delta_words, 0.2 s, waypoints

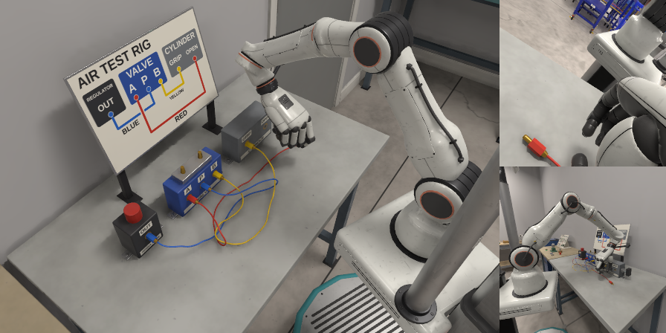R 130 900 928, 3 100 1, 74 -1 -67, 14, tips 24 41 155, 24 92 156, 9 62 105, -14 57 94, -31 56 84. Base. Camera 957, 0 74 68, 100 0 0

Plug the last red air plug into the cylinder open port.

R right 10 down 15 away 30 cw 6 tipleft 1 open 1t500499500i500500500m500500500r500501500l500500500 B500500500
